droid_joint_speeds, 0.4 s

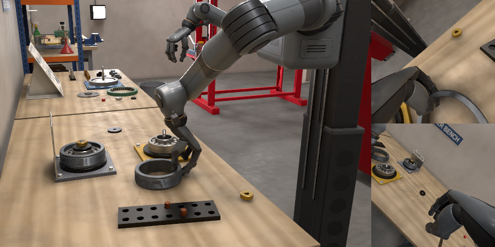R joints -35 48 46 134 79 -79 -15, 358 -467 266, 0 -1 -100, 95 33 0, 17, tips 17 30 124, 25 63 125, 6 63 125, -13 40 67. L joints 70 53 -101 112 86 -60 -99, 435 140 25, 37 6 -93, 91 17 38, 8, tips 16 -34 123, 24 -57 124, 6 -58 125, -13 -42 57. Torso joints 785. Camera 574 1158 492, -15 -94 -30, -99 15 0

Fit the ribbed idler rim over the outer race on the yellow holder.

[0.00, 0.00, -0.01, -0.01, 0.00, 0.00, 0.00, 0.83, 0.000, 0.000, 0.000, 0.000, 0.000, 0.000, 0.000, 0.000, 0.000, 0.000, 0.000, 0.000, 0.10, 0.11, 0.07, 0.16, 0.07, -0.10, 0.05, 1.00, 0.000, 0.000, 0.000, 0.000, 0.000, 0.000, 0.000, 0.000, 0.000, 0.000, 0.000, 0.000, 0.001]
